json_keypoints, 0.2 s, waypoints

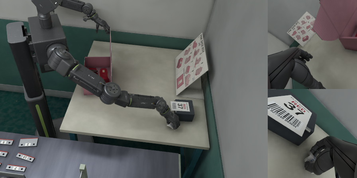R 630 -526 817, 2 -2 -100, 80 -60 3, 24, tips 14 23 103, 18 59 105, 3 61 105, -11 60 102, -23 61 92. L 451 311 987, 8 -7 -99, -76 64 -11, 81, tips 13 8 104, 18 -87 105, 4 -87 105, -11 -87 102, -23 -86 87. Base. Camera 5 -1265 2045, 30 64 -71, 93 -37 6
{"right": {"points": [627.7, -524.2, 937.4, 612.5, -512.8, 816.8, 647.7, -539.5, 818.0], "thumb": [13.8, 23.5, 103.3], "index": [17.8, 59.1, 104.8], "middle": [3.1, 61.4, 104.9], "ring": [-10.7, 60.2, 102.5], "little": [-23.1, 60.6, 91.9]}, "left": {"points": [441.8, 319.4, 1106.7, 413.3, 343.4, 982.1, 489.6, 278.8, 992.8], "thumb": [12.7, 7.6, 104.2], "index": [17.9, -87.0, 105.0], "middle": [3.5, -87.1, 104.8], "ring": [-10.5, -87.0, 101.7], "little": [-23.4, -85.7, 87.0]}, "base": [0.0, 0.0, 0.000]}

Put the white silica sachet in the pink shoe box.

{"right": {"points": [607.4, -512.3, 986.6, 606.4, -512.1, 865.4, 632.8, -532.0, 869.8], "thumb": [13.8, 30.5, 101.3], "index": [17.8, 54.7, 103.9], "middle": [3.2, 57.4, 103.9], "ring": [-10.6, 55.9, 101.7], "little": [-23.1, 56.6, 91.9]}, "left": {"points": [441.4, 319.3, 1106.9, 413.1, 343.3, 982.3, 489.3, 278.8, 993.0], "thumb": [12.7, 7.7, 104.1], "index": [17.8, -86.8, 105.2], "middle": [3.5, -87.2, 104.9], "ring": [-10.4, -87.4, 102.5], "little": [-23.8, -85.7, 87.7]}, "base": [0.0, 0.1, 0.000]}
